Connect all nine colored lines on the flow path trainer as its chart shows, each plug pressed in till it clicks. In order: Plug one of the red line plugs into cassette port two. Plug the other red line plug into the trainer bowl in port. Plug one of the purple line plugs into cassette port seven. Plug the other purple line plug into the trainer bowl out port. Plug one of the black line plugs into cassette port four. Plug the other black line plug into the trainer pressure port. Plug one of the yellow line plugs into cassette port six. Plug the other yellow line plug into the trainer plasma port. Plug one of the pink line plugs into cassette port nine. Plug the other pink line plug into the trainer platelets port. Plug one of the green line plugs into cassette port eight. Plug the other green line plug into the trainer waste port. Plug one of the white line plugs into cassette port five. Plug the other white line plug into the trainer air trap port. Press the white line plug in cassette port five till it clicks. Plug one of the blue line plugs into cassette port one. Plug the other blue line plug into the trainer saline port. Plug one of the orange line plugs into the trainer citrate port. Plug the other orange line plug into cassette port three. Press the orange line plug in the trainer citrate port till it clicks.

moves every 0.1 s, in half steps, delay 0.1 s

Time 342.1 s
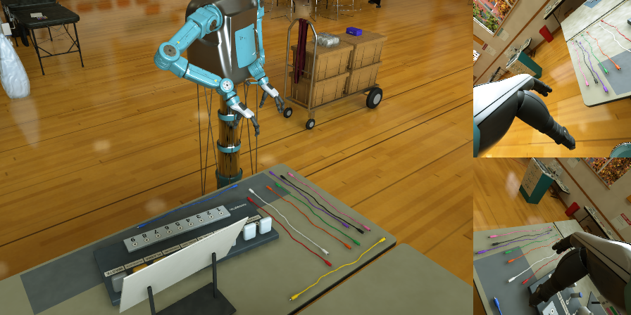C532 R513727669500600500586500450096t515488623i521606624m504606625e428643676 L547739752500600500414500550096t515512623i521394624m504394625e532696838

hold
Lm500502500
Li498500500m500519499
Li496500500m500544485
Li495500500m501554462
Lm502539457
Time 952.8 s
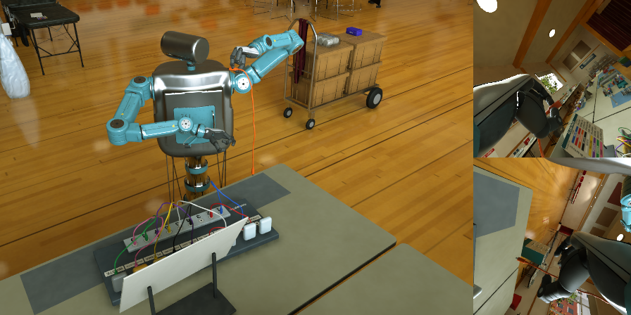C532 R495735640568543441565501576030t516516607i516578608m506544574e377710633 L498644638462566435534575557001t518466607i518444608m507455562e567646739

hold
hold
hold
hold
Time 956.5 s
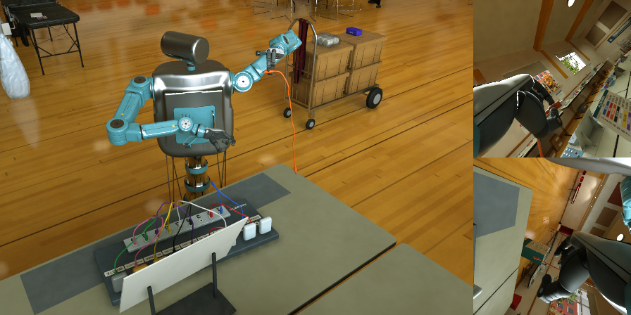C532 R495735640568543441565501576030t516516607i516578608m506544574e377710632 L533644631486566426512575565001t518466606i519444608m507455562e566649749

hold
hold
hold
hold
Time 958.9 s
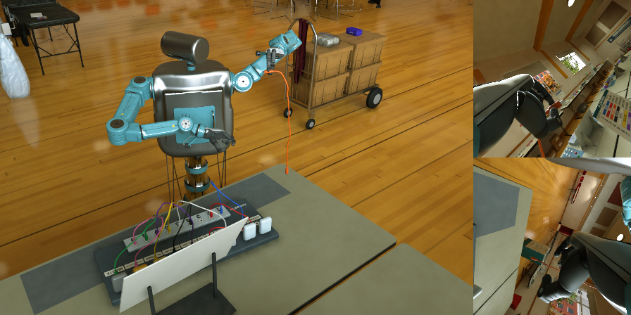C532 R495735640568543441565501576030t516516607i516578608m506544574e377710633 L533644631486566426512575565001t518466606i519444608m507455562e566649749

hold
hold
hold
hold
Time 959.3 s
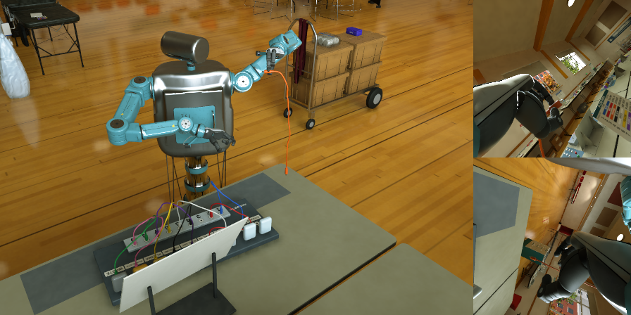C532 R495735640568543441565501576030t516516607i516578608m506544574e377710633 L533644631486566426512575565001t519466606i519444608m507455562e566649749

hold
hold
hold
hold
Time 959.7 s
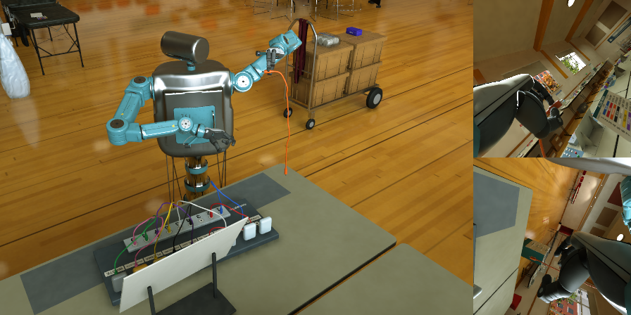C532 R495735640568543441565501576030t516516607i516578608m506544574e377710633 L533644631486566426512575565001t519466606i519444608m507455562e566649749

hold
hold
hold
hold
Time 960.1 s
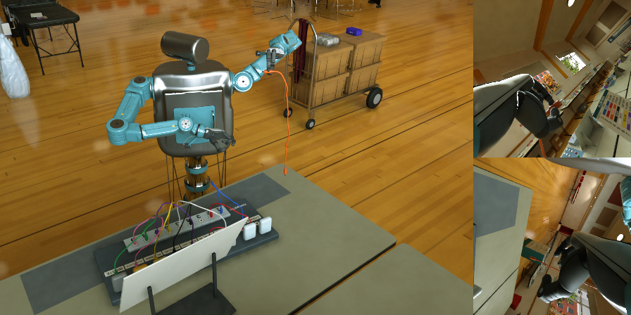C532 R495735640568543441565501576030t516516607i516578608m506544574e377710633 L533644631486566426512575565001t519466606i519444608m507455562e566649749

hold
hold
hold
hold
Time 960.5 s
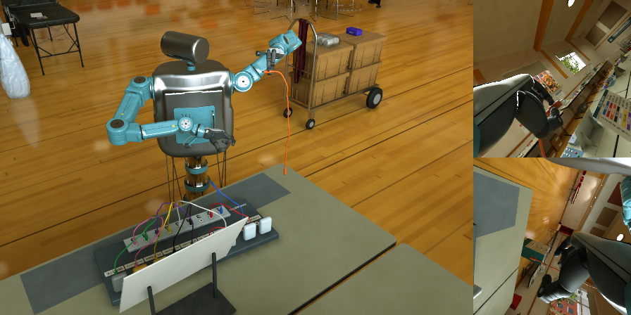C532 R495735640568543441565501576030t516516607i516578608m506544574e377710633 L533644631486566426512575565001t519466606i519444608m507455562e566649749

hold
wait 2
L508500499
L520500501
L538502503
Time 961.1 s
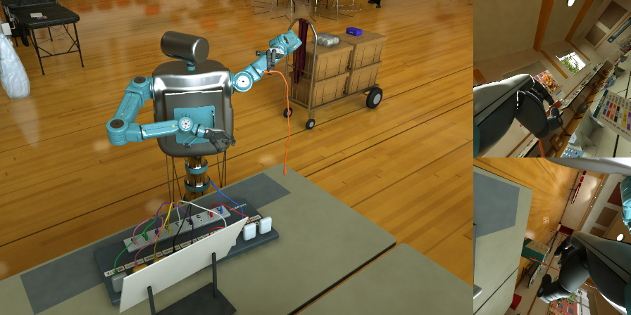C532 R495735640568543441565500576030t516516607i516578608m506544574e377710633 L534644631486566426512575565002t519466606i519444608m507455562e566650748

L556504504
L571506505t500493497
L579508505
L583510506i501507495
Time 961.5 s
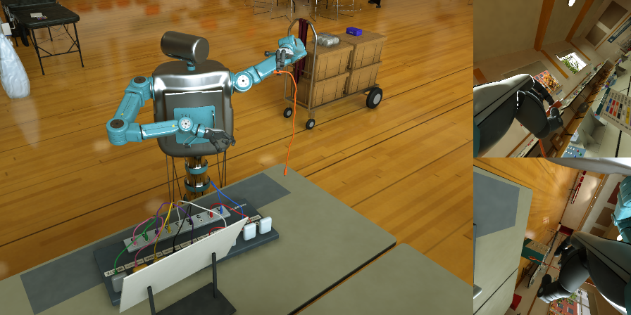C532 R495735640568543441565500576030t516516607i516578608m506544574e377710632 L544645632486566426512575565002t519466606i519444608m507455562e574662746

L583508506t500491496i501509494e525566480
L583506506t500490495i502510493e519556481
L583506506t500488495i502511493e513544483
L580508505t500490495i501510493e507528489
